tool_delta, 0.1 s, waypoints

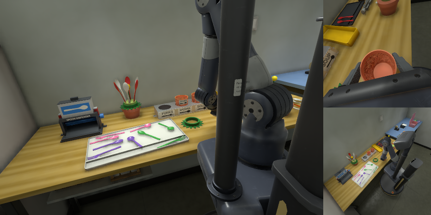R 289 383 746, 59 65 48, 63 1 -78, 82. Base. Camera 468, -4 39 92, 100 9 0

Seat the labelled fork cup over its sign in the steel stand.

R501499499500499500496 B501500500
